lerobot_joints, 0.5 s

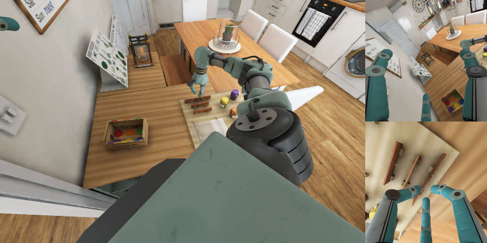R joints 46 66 -51 65 106 -97 57, 446 -602 88, 0 0 -100, 84 -55 0, 24, tips 0 -20 147, 17 10 146, -17 10 146. L joints 162 21 -125 123 29 -18 -139, 430 -95 659, 58 -77 -25, -81 -59 -6, 142, tips 0 82 147, 71 -41 147, -71 -41 147. Torso joints 486. Base. Head -47 54. Camera 75 -56 682, 40 -43 -81, -73 -68 0
{"right_j1.pos": 46.1, "right_j2.pos": 66.5, "right_j3.pos": -51.4, "right_j4.pos": 65.2, "right_j5.pos": 105.6, "right_j6.pos": -96.6, "right_j7.pos": 56.7, "right_grip.pos": 17, "right_thumb_x.pos": 0.0, "right_thumb_y.pos": -20.0, "right_thumb_z.pos": 146.5, "right_index_x.pos": 17.4, "right_index_y.pos": 10.0, "right_index_z.pos": 146.5, "right_middle_x.pos": -17.4, "right_middle_y.pos": 9.9, "right_middle_z.pos": 146.5, "left_j1.pos": 162.0, "left_j2.pos": 21.1, "left_j3.pos": -125.4, "left_j4.pos": 123.4, "left_j5.pos": 28.6, "left_j6.pos": -17.8, "left_j7.pos": -138.8, "left_grip.pos": 100, "left_thumb_x.pos": 0.0, "left_thumb_y.pos": 82.0, "left_thumb_z.pos": 146.6, "left_index_x.pos": 71.1, "left_index_y.pos": -41.0, "left_index_z.pos": 146.5, "left_middle_x.pos": -71.1, "left_middle_y.pos": -41.1, "left_middle_z.pos": 146.5, "t1.pos": 485.8, "forward.pos": 0.0, "left.pos": 0.0, "turn_left.pos": 0.0, "pan.pos": -47.0, "tilt.pos": 53.9}

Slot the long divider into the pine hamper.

{"right_j1.pos": 43.6, "right_j2.pos": 63.1, "right_j3.pos": -51.1, "right_j4.pos": 59.9, "right_j5.pos": 102.2, "right_j6.pos": -91.5, "right_j7.pos": 52.1, "right_grip.pos": 12, "right_thumb_x.pos": 0.0, "right_thumb_y.pos": -15.5, "right_thumb_z.pos": 146.5, "right_index_x.pos": 13.9, "right_index_y.pos": 8.0, "right_index_z.pos": 146.5, "right_middle_x.pos": -13.9, "right_middle_y.pos": 8.0, "right_middle_z.pos": 146.5, "left_j1.pos": 162.0, "left_j2.pos": 21.1, "left_j3.pos": -125.4, "left_j4.pos": 123.4, "left_j5.pos": 28.6, "left_j6.pos": -17.9, "left_j7.pos": -138.8, "left_grip.pos": 100, "left_thumb_x.pos": 0.0, "left_thumb_y.pos": 82.0, "left_thumb_z.pos": 146.6, "left_index_x.pos": 71.1, "left_index_y.pos": -41.1, "left_index_z.pos": 146.5, "left_middle_x.pos": -71.1, "left_middle_y.pos": -41.1, "left_middle_z.pos": 146.5, "t1.pos": 485.8, "forward.pos": 0.0, "left.pos": 0.0, "turn_left.pos": 0.0, "pan.pos": -46.9, "tilt.pos": 53.9}
